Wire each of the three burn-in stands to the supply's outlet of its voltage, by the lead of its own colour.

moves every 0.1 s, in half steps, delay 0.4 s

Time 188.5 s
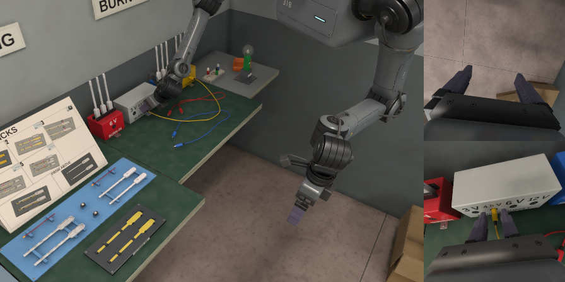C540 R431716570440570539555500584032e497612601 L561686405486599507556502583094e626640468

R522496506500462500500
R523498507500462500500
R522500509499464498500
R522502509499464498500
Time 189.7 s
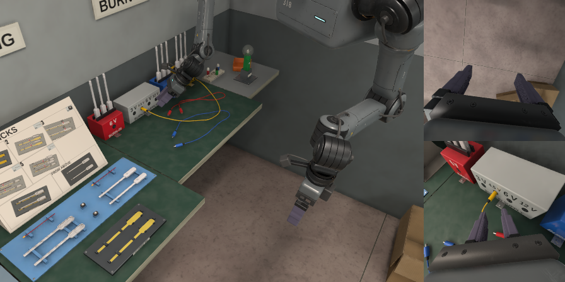C540 R446712573433572485478500598032e498592616 L562686406486599507556502583094e626640468

R522502509502462499500
R520500507500464500500
R523500507502464499500
R522500509502464499500
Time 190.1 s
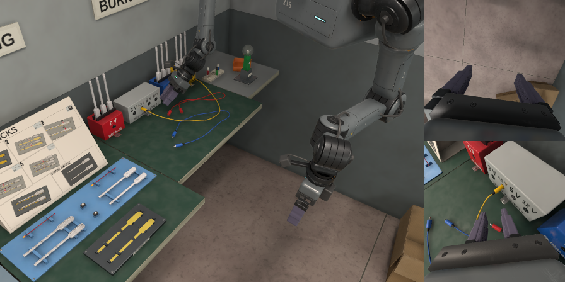C540 R451712575440573467452500588032e499589618 L562686406486599507556502583094e626640468

R520502507502464499500
R522502506500464497500
R522502509500464497500
R522502509500462500500
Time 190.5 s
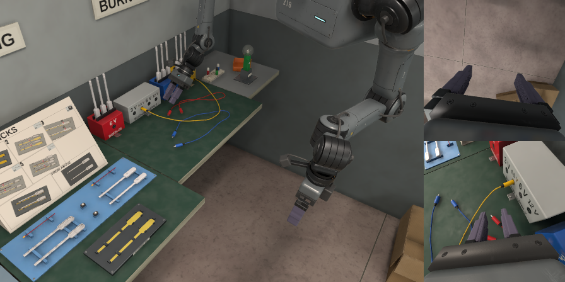C540 R456713577452574452429500571032e499587619 L562686406486599507556502583094e626640468

R522504509500462500500
R520506507502464499500
R520508507502464499500
R518512507500468500500
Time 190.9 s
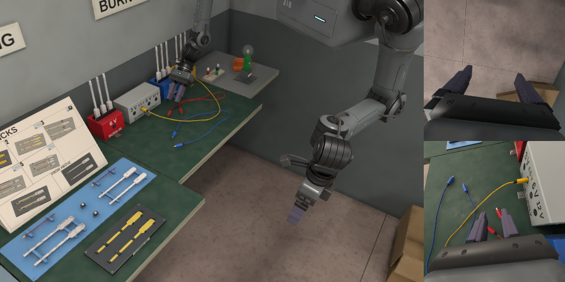C540 R461713579468575442412500548032e499586619 L561686406486599507556502583094e626640468

R514514505501476502500
R508512501503484500500
R503510500502490499500
R500506500
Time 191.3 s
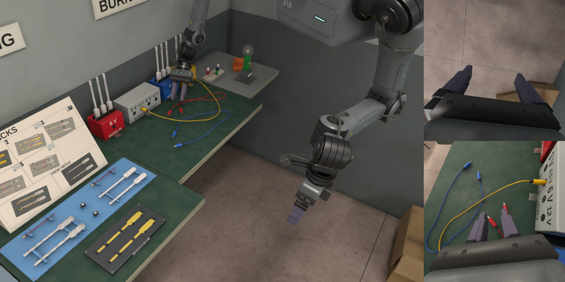C540 R465714581486575435402500522032e498587618 L561686406486599507556502583094e626640468

hold
hold
hold
R500518500
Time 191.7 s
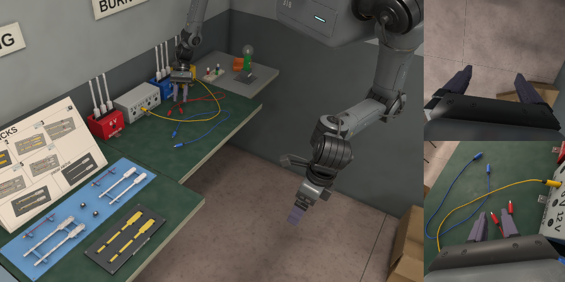C540 R467717581495575434400500508032e496589616 L561686406486599507556502583094e626640468

R501536502
R502540499
R500536497
R499526498
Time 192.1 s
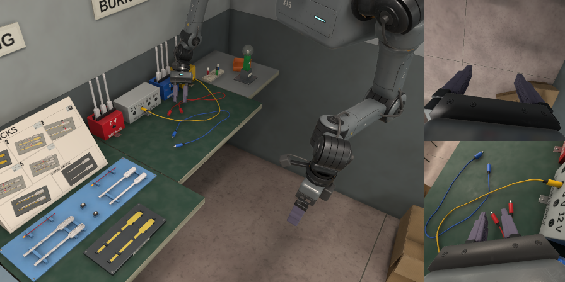C540 R467717581495575435400500508032e496590616 L561686406486599507556502583094e626640468

R500516500
hold
R500502500
R500500500500500500468
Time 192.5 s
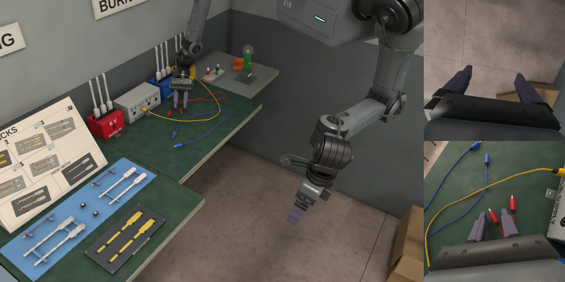C540 R467726581495575434400500507032e497598612 L561686406486599507556502583094e626640468

hold
hold
R500500500
hold
hold
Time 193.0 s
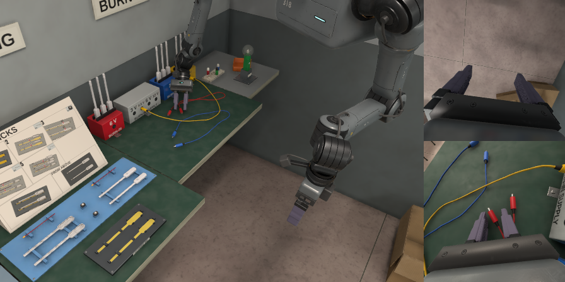C540 R467727581495575434400500508032e498601611 L561686406486599507556502583094e626640468

hold
hold
R504488495500502500500
R507474490500506500500
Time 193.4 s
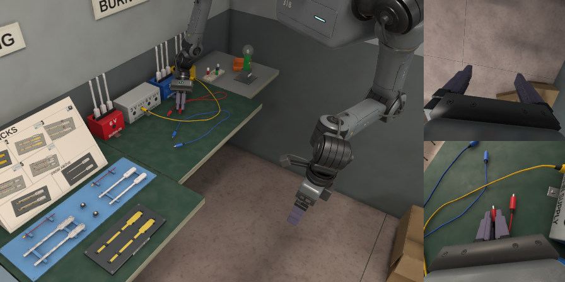C540 R467727581495575434400500508011e498601611 L561686406486599507556502583094e626640468

R507464490500514500500
R505458484500522500500
R503458475500530500500
R497460470500534500500
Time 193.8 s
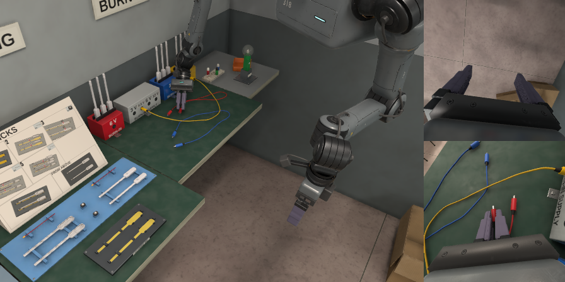C540 R468725580494575435400500509011e497599612 L561686405486599507556502583094e626640468

R487470467498536501500
R476480463498538501500
R472488461499538498500
R468494462500536500500e491506492
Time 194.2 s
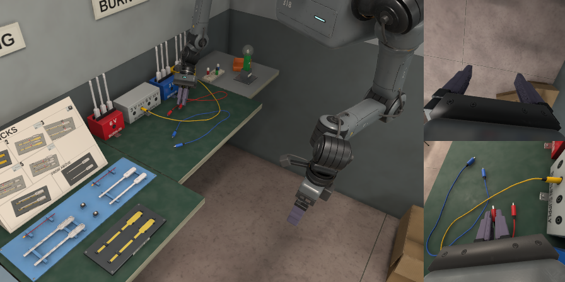C540 R469716576482576437404500528011e498589617 L561686406486599507556502583094e626640468

R465500461500536500500
R465500461500536500500
R468502462500538500500
R466502463500538500500
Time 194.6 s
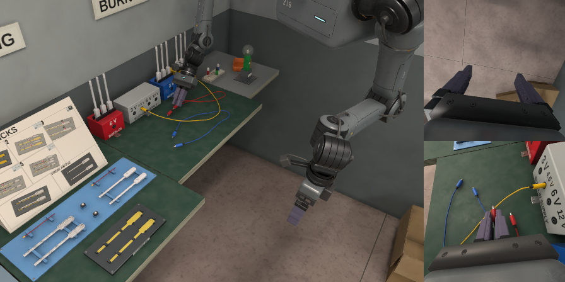C540 R464712568465576445416500554011e499585619 L561686406486599507556502583094e626640468

R465500461500536500500
R465500461501536502500
R465500461500536500500
R468500462500536500500
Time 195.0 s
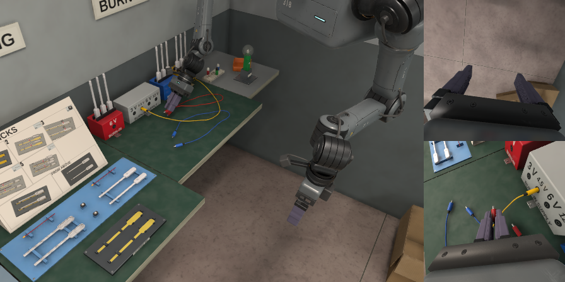C540 R456713559451575457434500576011e497589616 L561686406486599507556502583094e626640468

R466500463500538500500
R466502463500538500500
R464502462501536502500
R465500461500536500500
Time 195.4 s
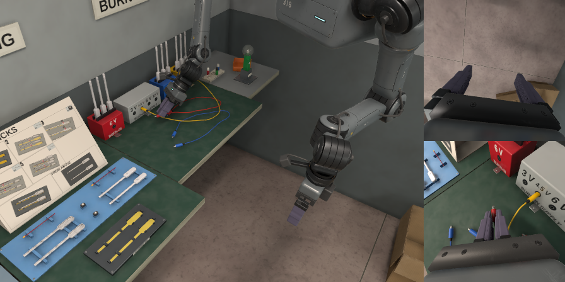C540 R448713551441575472458500591011e495595612 L562686406486599507556502583094e626640468

R466500463500536500500
R465500464502538499500
R466502463502538499500
R464502462500536500500
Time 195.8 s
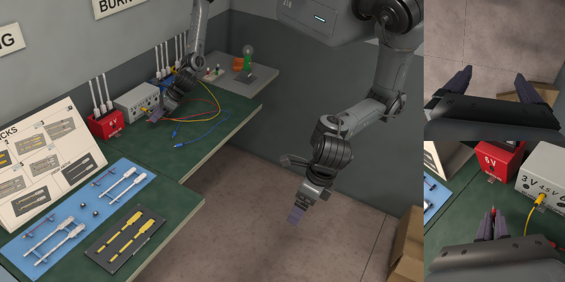C540 R441713542435575490485500599011e493603605 L561686406486599507556502583094e626640468

R462504466500536500500
R459504473500536500500
R457508483500536500500
R454510493500536500500
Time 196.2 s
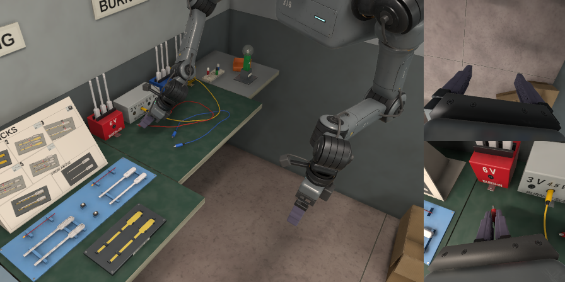C540 R433713534435575509514500599011e491612595 L561686406486599507556502583094e626640468

R458512502500532500500
R466510508500524500500
R475508510500516500500
R482506509500510500500
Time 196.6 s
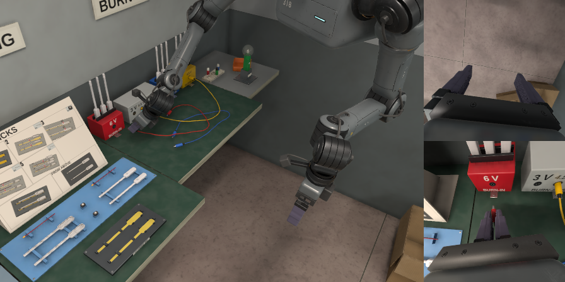C540 R423715529440576527541500591011e492622582 L561686406486599507556502583094e626640468

R491504505
hold
hold
R486502508
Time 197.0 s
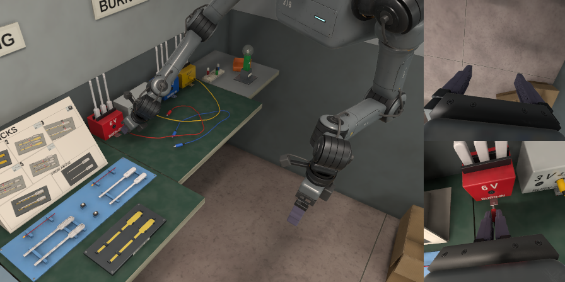C540 R416717530446576536556500583011e492626571 L561686406486599507556502583094e626640468

R473506518501500502500
R470504520
R475502517
R483500513
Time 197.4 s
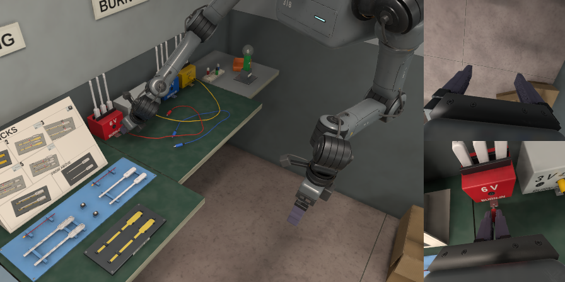C540 R416718531446576537556500583011e492626570 L562686406486599507556502583094e626640468

R487500510
R489498509
R489498509
hold
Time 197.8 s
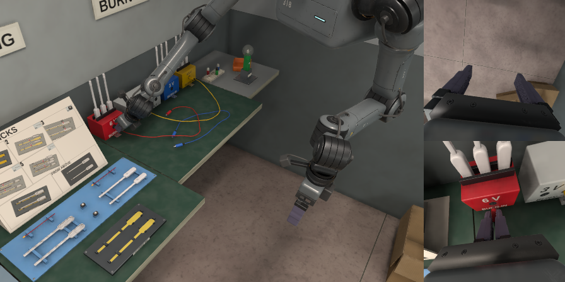C540 R410718535446575537557500583011e490625569 L561686406486599507556502583094e626640468

hold
hold
R486496511
R481494515
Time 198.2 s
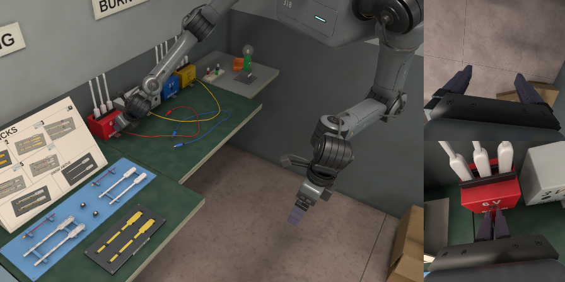C540 R408719536446576537556500583011e490625568 L562686405486599507556502583094e626640468

R476492521
R471492525
R471492525
hold
hold
